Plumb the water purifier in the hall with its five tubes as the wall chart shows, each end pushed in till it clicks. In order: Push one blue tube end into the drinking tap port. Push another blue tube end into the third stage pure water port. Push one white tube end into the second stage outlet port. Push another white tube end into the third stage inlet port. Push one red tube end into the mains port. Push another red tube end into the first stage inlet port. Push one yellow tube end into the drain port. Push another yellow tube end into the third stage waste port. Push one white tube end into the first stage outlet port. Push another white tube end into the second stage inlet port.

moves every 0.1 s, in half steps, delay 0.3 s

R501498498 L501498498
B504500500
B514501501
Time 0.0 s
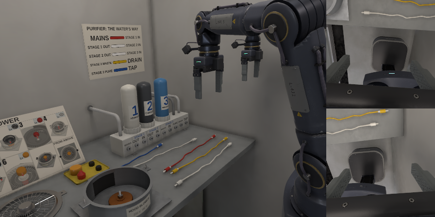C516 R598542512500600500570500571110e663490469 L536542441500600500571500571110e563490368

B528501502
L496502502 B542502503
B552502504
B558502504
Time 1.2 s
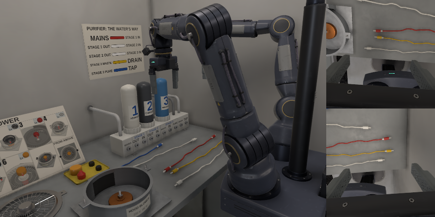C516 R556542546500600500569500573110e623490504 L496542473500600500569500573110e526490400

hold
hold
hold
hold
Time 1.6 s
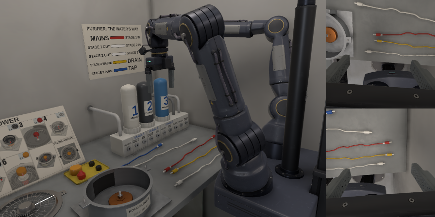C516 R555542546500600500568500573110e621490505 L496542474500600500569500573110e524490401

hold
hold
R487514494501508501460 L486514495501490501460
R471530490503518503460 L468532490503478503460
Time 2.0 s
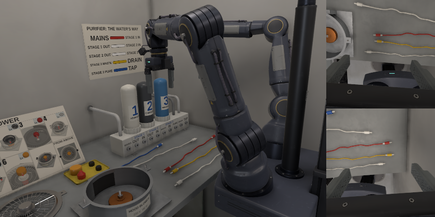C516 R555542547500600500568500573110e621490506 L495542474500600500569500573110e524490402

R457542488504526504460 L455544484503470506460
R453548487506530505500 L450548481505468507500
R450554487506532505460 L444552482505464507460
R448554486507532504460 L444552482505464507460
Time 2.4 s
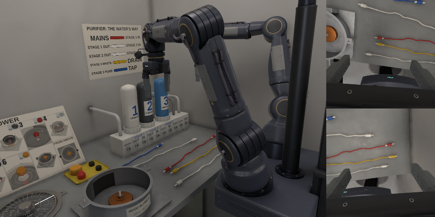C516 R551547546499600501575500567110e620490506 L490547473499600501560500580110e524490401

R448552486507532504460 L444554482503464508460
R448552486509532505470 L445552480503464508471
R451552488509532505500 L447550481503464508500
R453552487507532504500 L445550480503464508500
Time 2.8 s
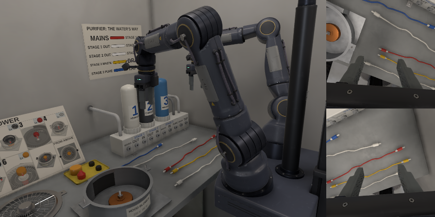C516 R538560543497600507590499544047e610491506 L476560469492600503534500594046e522490401

R451552485506532503500 L445552480500464508500
R451552485509532502500 L447552481500466508500
R451554488509532502500 L447552481500464508500
R451552488507532501500 L444552479500464508500
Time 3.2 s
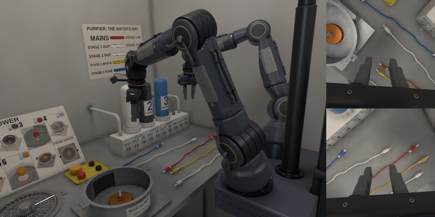C516 R528570540497599513597500524031e602492506 L466570465487599502511500599031e520491403

R453550487507532501500 L445550480500466508500
R451552485509532502500 L447552479498464509500
R453552487508532500500 L448550480498464509500
R454552488508532500500 L448550480498464509500
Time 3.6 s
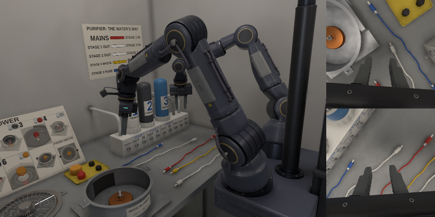C516 R517582538501598519600499499031e588496504 L453582461482598497484500599031e515493409

R454552485508530500500 L448552480498464509500
R454554485507532498500 L448552480496464507500
R454552485507532498500 L448550480496466507500
R454552488507532498500 L448550480496466507500
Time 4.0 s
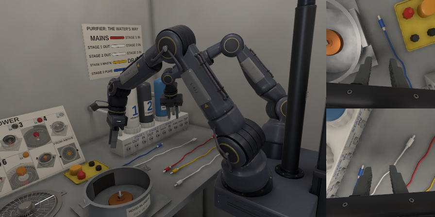C516 R506594535506597524597500475031e573503499 L441594457478597489458500591031e509498417

R455550487507530498500 L451550480496466507500
R460548488506530497500 L451548480495466506500
R465542488506526497500 L458542484496470504500
R476530491504518498500 L471530487496478504500
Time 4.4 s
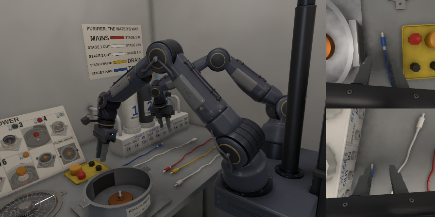C516 R494607532516595527587500450031e555520494 L428607452477595479433500574031e499509429

R488514495 L487514494
hold
R503498500 L503496500501500501500
R503500500500500500500
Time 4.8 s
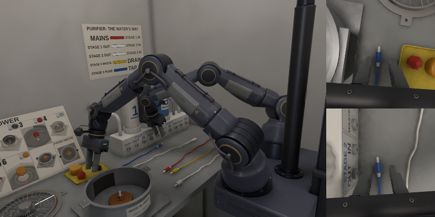C516 R488614530521594527579500438031e547531493 L421614449479594473421500562031e493517435

hold
hold
hold
R503496500 L506496500
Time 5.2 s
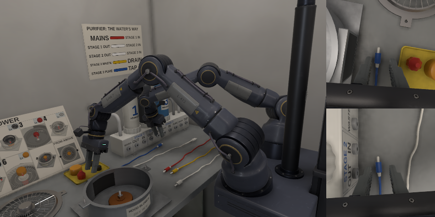C516 R488614530521594527579500438031e547532493 L421614449479594474421500562031e493517435

R504494501 L506494500
hold
hold
hold
R503520500 L503518500
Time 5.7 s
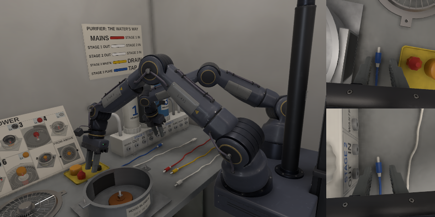C516 R488613530521594527579500438031e547531493 L421613449479594474421500562031e494516434

R503540500 L503538500
R501552499 L501552499
R501550499 L501550499
R503548500 L503546500500498500500
R503538500 L503538500
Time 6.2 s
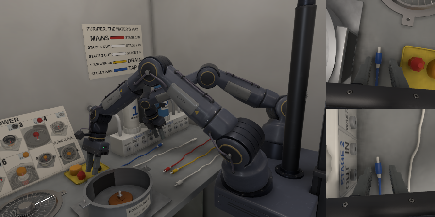C516 R488618530521594527579500438031e546533493 L421618449479594473421500562031e492518436

R503522500 L503522500499500501500
hold
hold
hold
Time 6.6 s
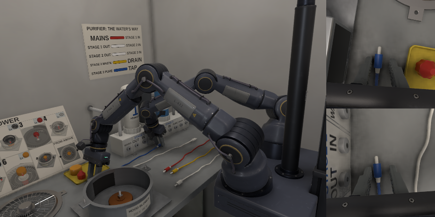C516 R488628530521594527579500438031e544539493 L421628449479594473421500561031e490524438

R501498499500502500469 L501498501500500500469
hold
L503498500
hold
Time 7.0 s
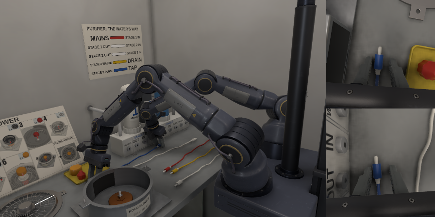C516 R488629530521594527579500438031e543539493 L421629449479594473421500561031e490525439

hold
hold
R503496500501498501500 L503494500500502500500
R508478494501488501500 L504476501500512500500
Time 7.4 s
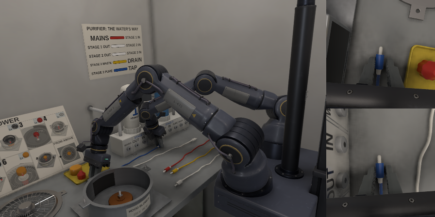C516 R488629529522594527578500438015e543540493 L421629449479594473421500561015e489525439

R512456487500478500500 L504456504500522500500
R515438481500470500500 L507438507500530500500
R517434481499466499500 L512434508500534500500
R525442490497464497500 L521442519501536501500
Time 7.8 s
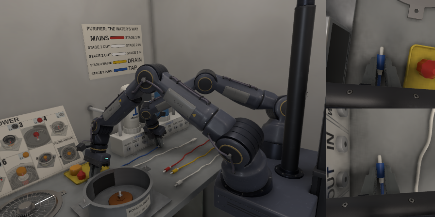C516 R488628529520594528580500441014e544537492 L421627449478594473423500564013e490523438

R534454504498464496500 L533454532504538501500
R541470521498466493500 L546470544506536503500
R548482533498468490500 L559482554509536505500
R554490541498470490500 L565490562510536504500
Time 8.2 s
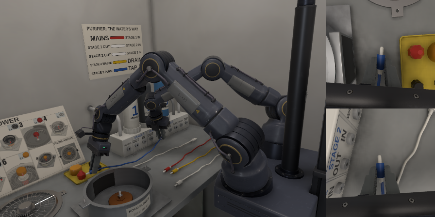C516 R493614526513594532594499465014e554520490 L424614452471594482444499583013e497511431

R553492543498470490500 L568490565510536504500e523476483
R553492543499468489500 L570490563511536502500e519480485
R553492543499468489500 L570492563511538502500e521482489
R553492543501470490500 L570492563510536501500e515488492
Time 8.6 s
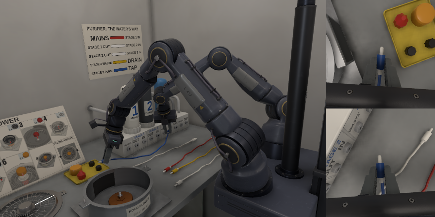C516 R502610532511594533599493486014e559514494 L435610463466594494466493594013e503505429

R553494546501470490500 L571492567511536499500
R552494547501470490500 L574492573511536499500
R549496550502470491500 L579494577510536498500
R545500552504472490500 L580496581510534498500
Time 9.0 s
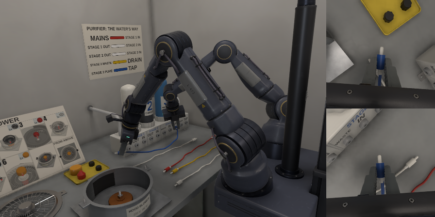C516 R513609542511593536598485510014e567508499 L449609477465593511493485599013e508501426

R542502552504474490500 L579498582510532498500
R538504553504474493500 L579502585508530497500
R534506555503476494500 L579502585508528497500
R532506554504478493500 L576500585508526497500
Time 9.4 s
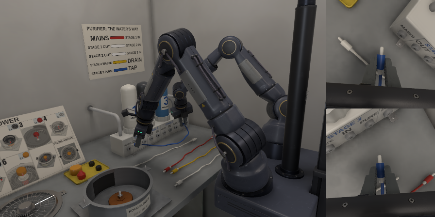C516 R523608552509592539592478531014e573505505 L465608493470592527519478596013e510500427

R530506554505478494500 L576500585508524497500
R530506554505478494500 L578502584508526497500
R531506552505478494500 L576502583506526497500
R531506552505478494500 L579502585507526495500e492532544
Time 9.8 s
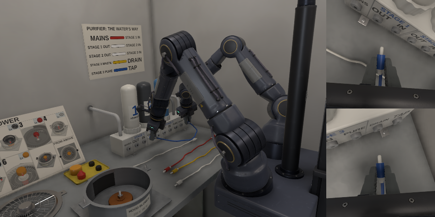C516 R531610566506590543582471549014e578505512 L484608515481590539540471587013e511503437

R528508552504478496500 L578502584507526495500e489536544
R522516550504480496500 L568504577507524495500e489538544
R515526546504482496500 L560506571506520497500e492540544
R503536532503488497500 L539510549504514498500e496534534
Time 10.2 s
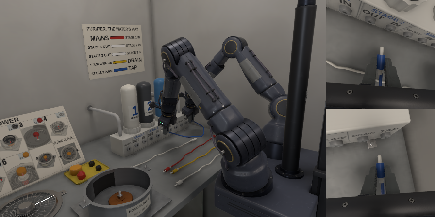C516 R536612576503588547573466559013e581506516 L499609531490589545553467578013e511507444

R491540516 L515512525
R492526503 L503506508
L500500500501500499500
hold
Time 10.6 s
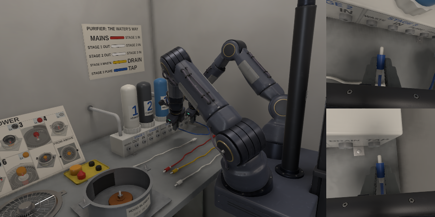C516 R539618586500587549564463567013e581510522 L511611546498587549563463568013e510515453

hold
hold
hold
R500498497 L500500497
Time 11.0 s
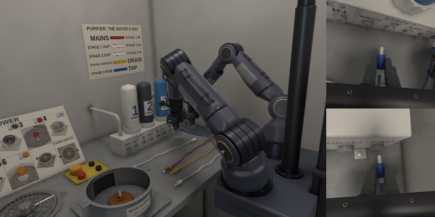C516 R538621587499587549564463567013e579512522 L511612547499587549563462567013e510516454

R498498496 L498500496
hold
hold
hold
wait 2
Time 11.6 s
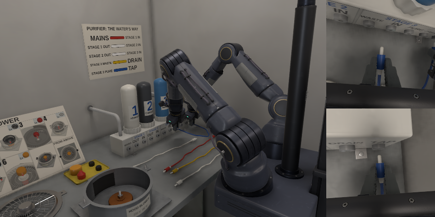C516 R538621587499587549564463567013e578512522 L511612547499587549563462568013e509516454

R493498505503498500500
R488496511504496501500
R482496514
R482498516
R478498518
R477496520
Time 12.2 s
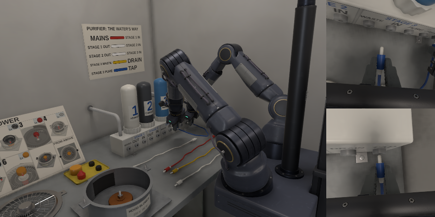C516 R536621588498586550563462568013e578513522 L511612547499587549563462568013e509516454

R481496515
hold
R496496502
R505498494
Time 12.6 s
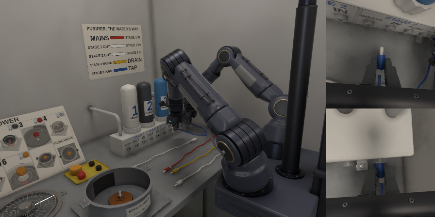C516 R533621591500587549563462568014e577516525 L511612547499587549563462567013e509516454

R507498493
hold
hold
hold
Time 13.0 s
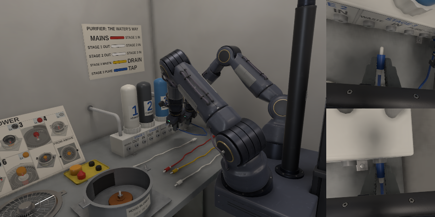C516 R533621591498586551563462567013e577515524 L511612547499587549563462568013e509516454

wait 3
R500498497500500500500
hold
hold
R503498497
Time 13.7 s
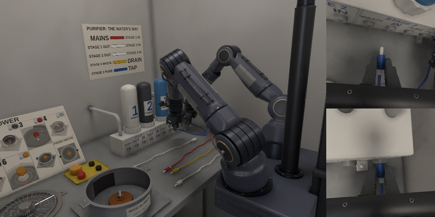C516 R533621591497586551563462568013e577515524 L511612547499587549563462568013e510516453

R503498497500500500518
hold
hold
hold
hold
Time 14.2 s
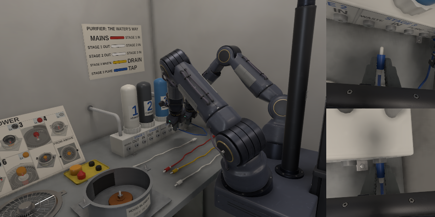C516 R533621591497586551563462568013e577515524 L511612547499587549563462568013e509516453

hold
R501490493
R502468480
R511448467499504501500
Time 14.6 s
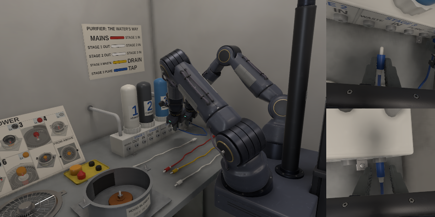C516 R534621591498586551563462568031e577515524 L511612547499587549563462568013e509516453

R533440460494512503500 L504498501
R559442459492520506500 L512498514
R576448461491524510500 L529500540
R585456463491526513500 L541504565500500503500
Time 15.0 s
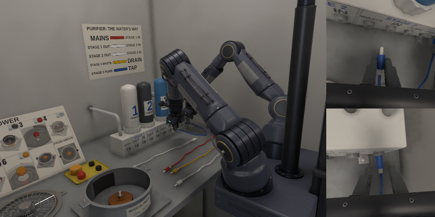C516 R535613586498587550565463566031e580510521 L511612547499587549563462568013e509516454

R586460465491528513500 L546514577
R581462468491528510500 L538524572
R564470471492522509500 L516536547
R547476478496516507500 L501538525
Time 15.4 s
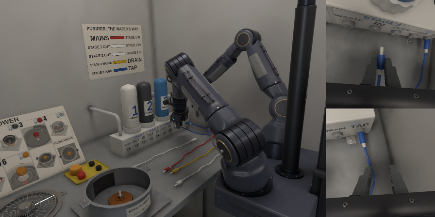C516 R552603578499590544579473556031e595499515 L517613558499587549564463568013e514520460

R522488488 L498520509
hold
hold
hold
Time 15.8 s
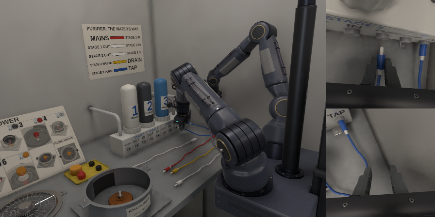C516 R564597573499591541587481545031e610493510 L521621567498587549564463568013e518530470

hold
hold
L500498497
hold
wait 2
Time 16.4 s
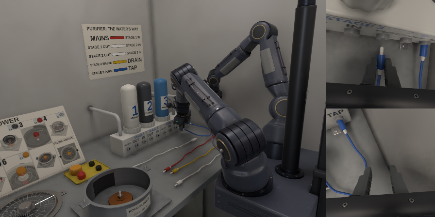C516 R564597573500591540587481545031e610493510 L521621567498587549564463568013e518530470

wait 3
L492498506
L482498514
L478498518
L480498517
L480496517503500500500
L477496520
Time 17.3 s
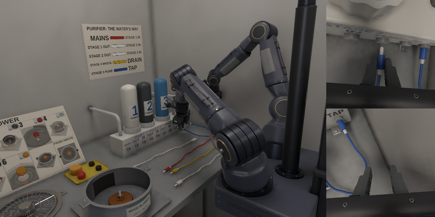C516 R564597573500591540587481545031e610493510 L518621570498587549564463568013e517533472

L480496517
L486496509
L496496502
L503498494
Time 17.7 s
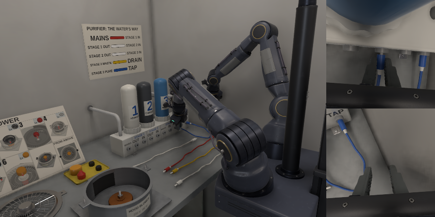C516 R564597573500591541587481545031e610493510 L516621572500587549564463567013e516536472

L505498491
hold
hold
R501496496 L501496496500500500500
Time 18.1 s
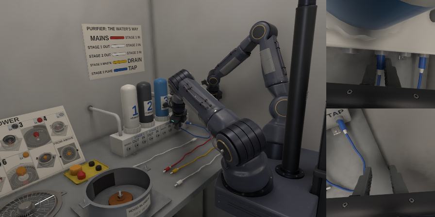C516 R564597573500591540587481545031e610493510 L516621572499587550564462567013e516536472

hold
hold
hold
L500498497
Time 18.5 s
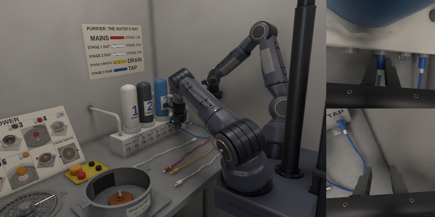C516 R564597573500591540587481545031e610493510 L516621572498586550564462567013e516535472

hold
hold
hold
L500498497500500500518
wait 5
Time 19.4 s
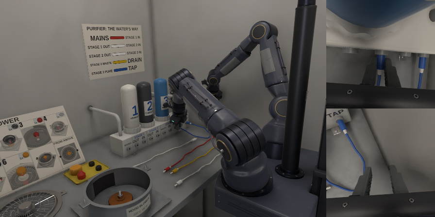C516 R564597573500591540587481545031e610493510 L516621572499586550564462567013e516535472

hold
R495500493499506501500 L501480484
R489504488499514501500 L500454467499498501500
R483506480499522501500 L485448448496490502500
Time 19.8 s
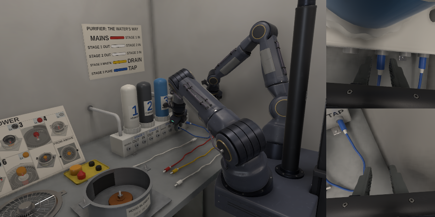C516 R564597573500591540587481545031e610493510 L515621572499586550564462567031e516535472

R479508476499526504500 L465464431494478503500
R476512473499530504500 L448482420493468505500
R476512473499532504500 L444496419492464506500
R475512472499532504500 L441500417490462505500
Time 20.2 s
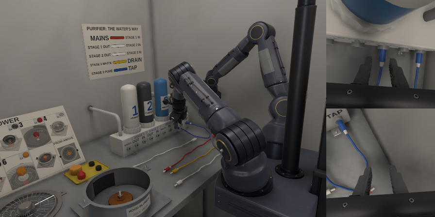C516 R562598571503592539591482536031e607493510 L514614566496587549562463569031e516527467

R476512470499530504500 L441500417490462505500
R476512470499530504500 L442500418492464503500
R476512473500532506500 L446502419490464502500
R476512473500532506500 L443502416489462503500e505482483
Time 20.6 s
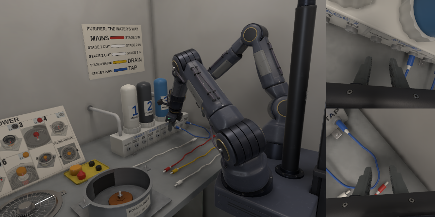C516 R557601566509593537598485514031e599494508 L503612549482589541543469585031e521515460

R476512473500530506500 L445502418489464503500e501486484
R476512473500530506500 L443500416490464502500e499488486
R476512473502532504500 L445500418490464499500
R476512473502532504500 L446500419490462499500
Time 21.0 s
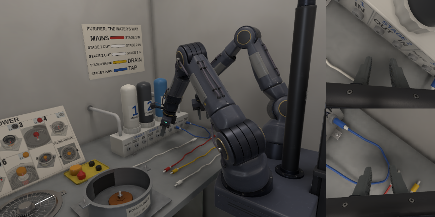C516 R552604560514593534599489491031e591496506 L490613532470591528519476595031e524509456

R477512471499530504500 L448502418490464499500
R475512472500530506500 L449500416490464499500
R475512472502530504500 L448500418489464498500
R476512473502530504500 L449502419490462496500
